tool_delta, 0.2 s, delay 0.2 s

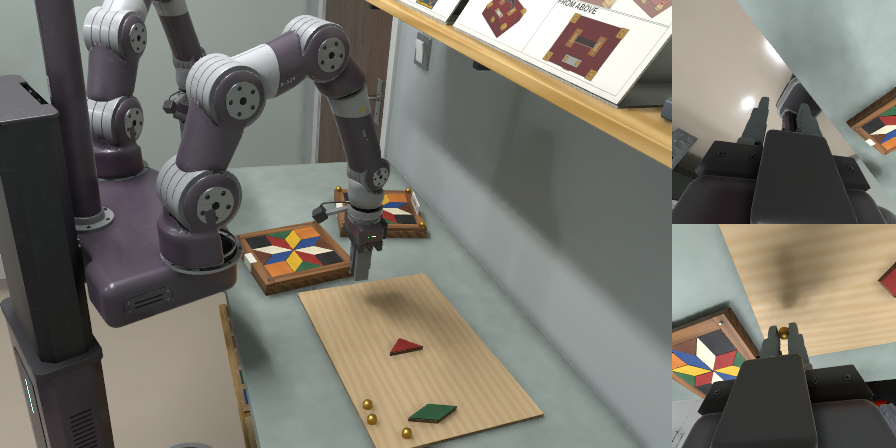R 90 682 1052, 0 100 -1, 31 -1 -95, 15. L -318 597 1452, 1 100 1, 82 0 -57, 42. Base. Camera 756, 3 48 88, 100 -6 0

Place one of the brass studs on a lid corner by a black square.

R516416504501500500494 L500500500 B500500500
